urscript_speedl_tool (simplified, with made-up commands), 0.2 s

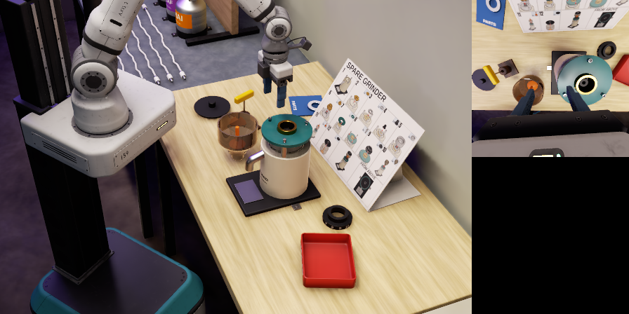R 106 1080 1539, 1 100 0, 44 0 -90, 65. Base. Camera 1343, 0 64 76, 100 0 0

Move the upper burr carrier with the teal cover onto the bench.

speedl(in_tool([-0.019, 0.230, 0.016, 0.03, 0.01, 0.23]), a=5)
rq_move(105)
set_base([0.000, 0.000, 0.00])
